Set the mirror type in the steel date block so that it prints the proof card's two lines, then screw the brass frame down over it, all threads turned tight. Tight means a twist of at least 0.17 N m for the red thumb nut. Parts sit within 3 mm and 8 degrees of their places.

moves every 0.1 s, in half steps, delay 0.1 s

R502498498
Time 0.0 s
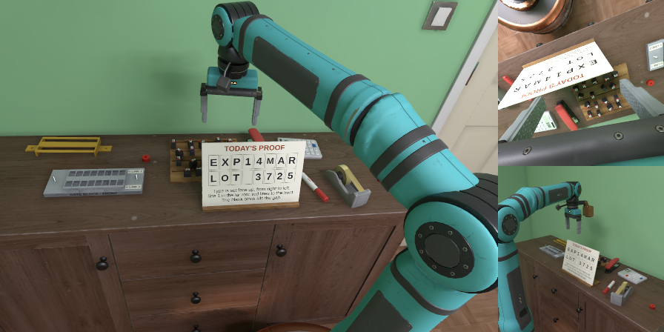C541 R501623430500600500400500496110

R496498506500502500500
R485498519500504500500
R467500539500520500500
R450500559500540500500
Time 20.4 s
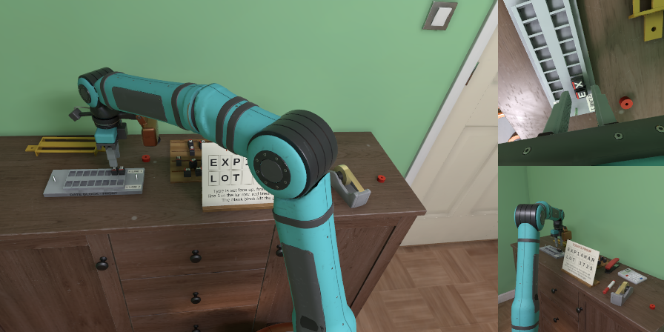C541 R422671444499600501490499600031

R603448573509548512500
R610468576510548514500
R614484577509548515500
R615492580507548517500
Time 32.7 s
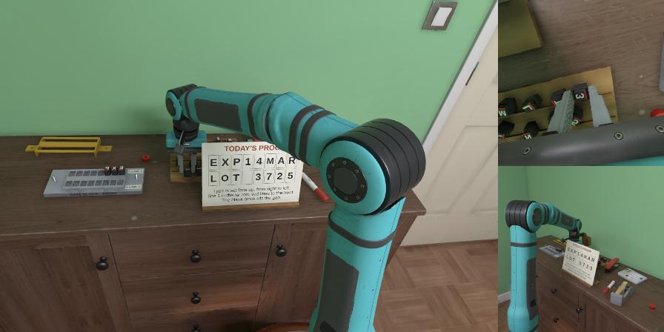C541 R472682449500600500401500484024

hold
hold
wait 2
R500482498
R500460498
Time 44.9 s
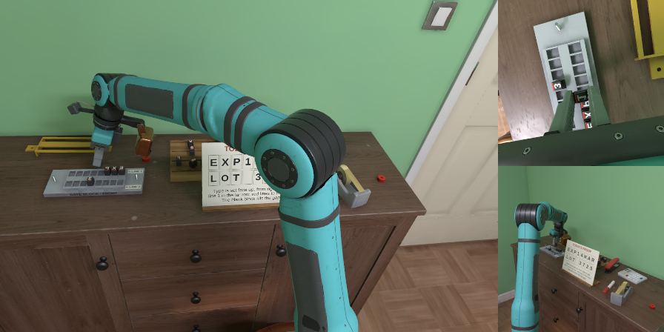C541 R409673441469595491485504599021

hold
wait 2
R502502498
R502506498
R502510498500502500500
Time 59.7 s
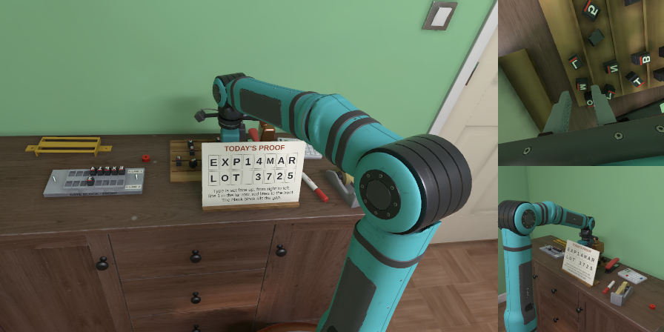C541 R501673453500600499490501600031

hold
hold
hold
R500506498
R500516498502500500500
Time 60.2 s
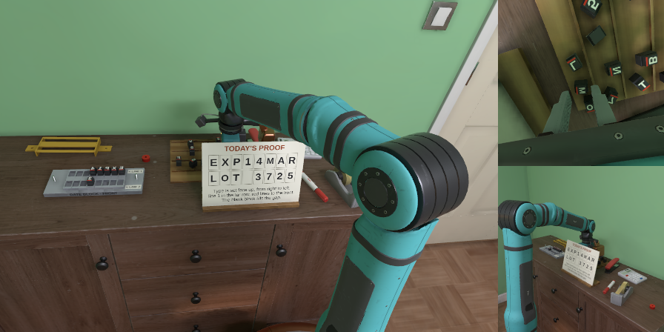C541 R502677454500600499490501600031

R502524498
R502526498
R502522498
R502518498
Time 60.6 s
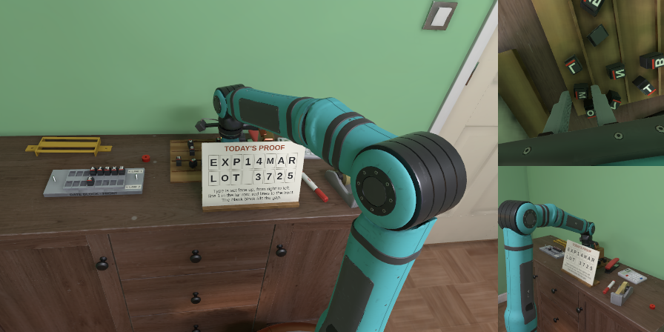C541 R502682454500600500490500600031

R500510498
hold
R500500498
hold
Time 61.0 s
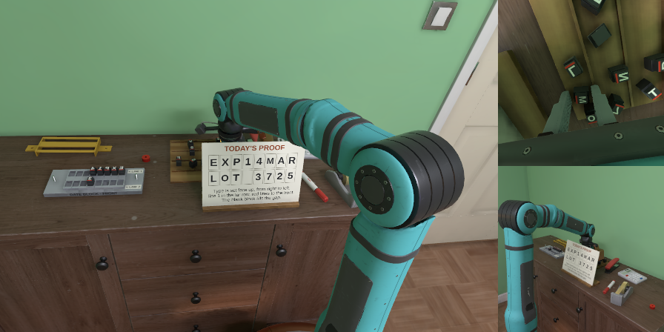C541 R502684454500600500490500600031

R502498498500500500469
R502498498
hold
hold
hold
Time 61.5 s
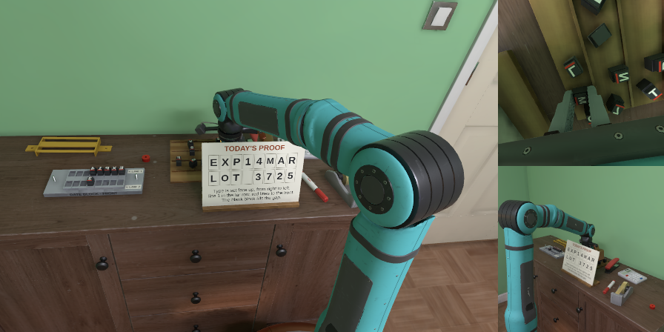C541 R502684454500600500490500600021

hold
R502480498
R500460498
R494424497
R480400496
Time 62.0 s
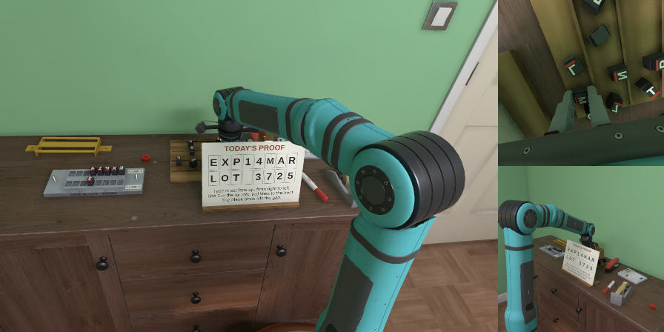C541 R502683454501600500490500600021

R449394491
R413404485498498500500
R381432482
R363456480498498500500
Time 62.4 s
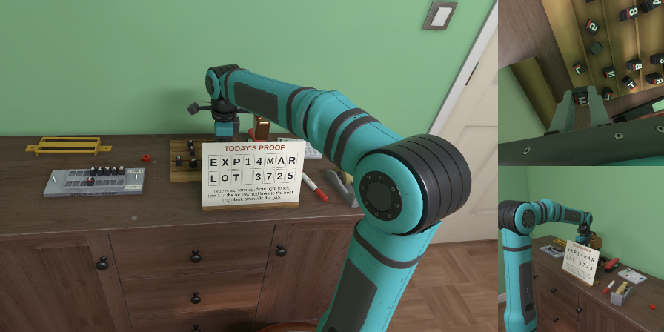C541 R497667453501600500490500600021

R355478479498498500500
R351490478498498500500
R352498478498498500500
R352500477498498500500
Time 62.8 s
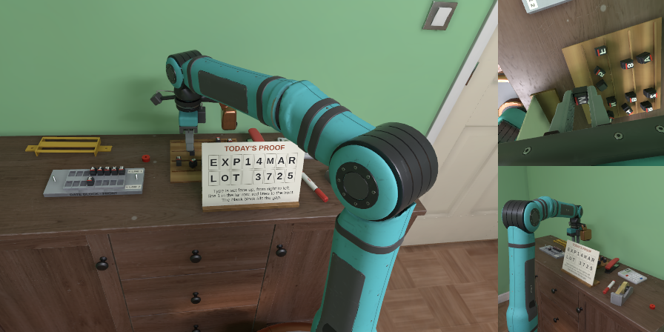C541 R471659450502600499489501599021

R352500477498498500500
R352500477498498500500
R352500478498498500500
R352500478498498500500
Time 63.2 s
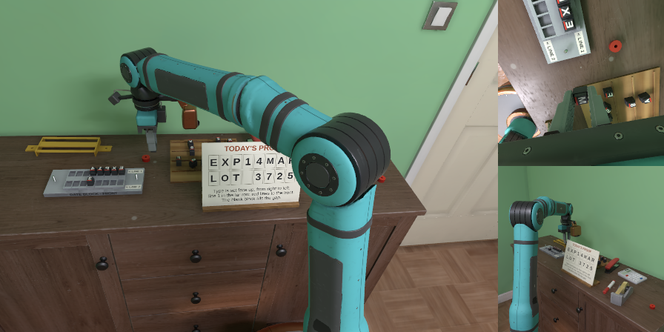C541 R448660446503600498488502599021

R354502478498498500500
R354508477498498500500
R364522478498498500500
R375538481498498500500
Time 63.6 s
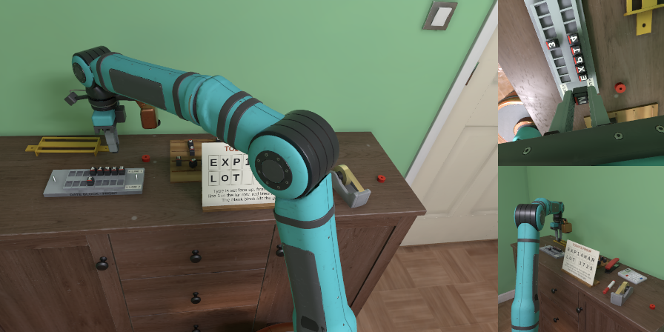C541 R420660443504600497487503599021

R407554485
R439562489
R471556494
R488544496
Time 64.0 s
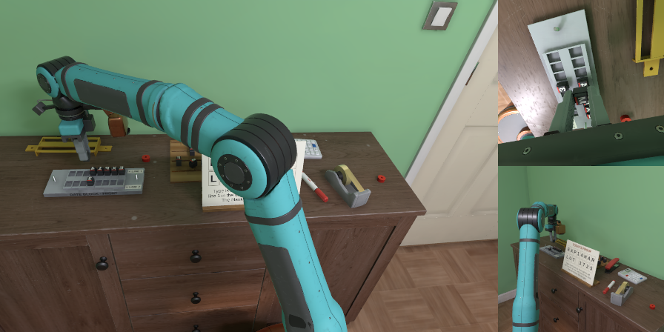C541 R401669440505600496486504599021

R498524498
R500510498500500500500
hold
hold
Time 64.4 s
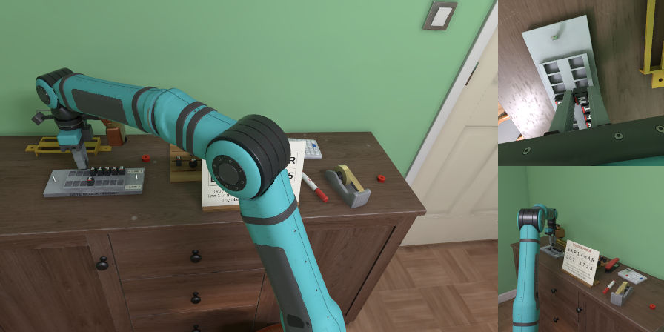C541 R400675440505600496486504599021

R502496498
hold
R502500498
R502506498
R502510498
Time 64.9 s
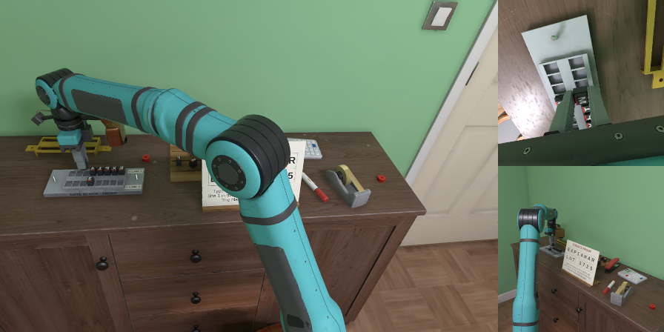C541 R400675440505600496486504599021

R502512498
R502512498
R502512498
R502512498
